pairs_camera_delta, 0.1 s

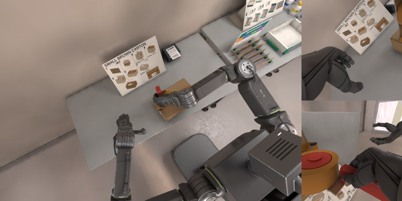R 52 -20 766, -19 -45 87, -76 63 16, 14, tips 18 25 104, 16 54 106, 3 51 105, -10 47 101, -23 47 91. L -114 121 758, 7 32 95, 39 86 -32, 47, tips 12 -10 104, 18 -69 106, 4 -69 106, -10 -69 102, -23 -71 92. Base. Camera 1061, -8 -32 -95

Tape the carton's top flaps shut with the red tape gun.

R: position x=+3 y=-1 z=+0 rotation rx=+0.1 ry=+0.1 rz=-0.1 grip=-14 thumb thumb_x=-9 thumb_y=+34 thumb_z=-18 index index_x=+0 index_y=-25 index_z=-11 middle middle_x=+1 middle_y=-7 middle_z=-3 ring ring_x=+0 ring_y=-4 ring_z=-2 little little_x=+0 little_y=-1 little_z=+0 | L: position x=+0 y=+0 z=+0 grip=-1 thumb thumb_x=+0 thumb_y=-1 thumb_z=+1 index index_x=+0 index_y=+1 index_z=+0 middle middle_x=+0 middle_y=+0 middle_z=+0 ring ring_x=+0 ring_y=+0 ring_z=+0 | base forward=+0 left=+0 turn_left=+0.0
